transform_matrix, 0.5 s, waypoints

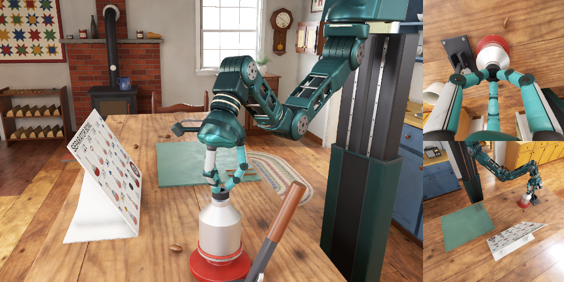R 641 154 214, 0 0 -100, -89 -46 0, 18, tips 0 -19 154, 14 8 152, -14 8 152. Base. Camera 1014 710 525, -51 -81 -31, -85 53 0
matrix: 0.461 -0.887 -0.004 0.641 -0.887 -0.461 -0.003 0.154 0.001 0.005 -1.000 0.214; gripper: 0.018; thumb: 0.000 -0.019 0.154; index: 0.014 0.008 0.152; middle: -0.014 0.008 0.152
base: 0.000 0.000 0.000

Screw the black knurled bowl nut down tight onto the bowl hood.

matrix: 0.458 -0.889 -0.001 0.642 -0.889 -0.458 -0.005 0.154 0.004 0.003 -1.000 0.216; gripper: 0.016; thumb: 0.000 -0.017 0.153; index: 0.014 0.008 0.153
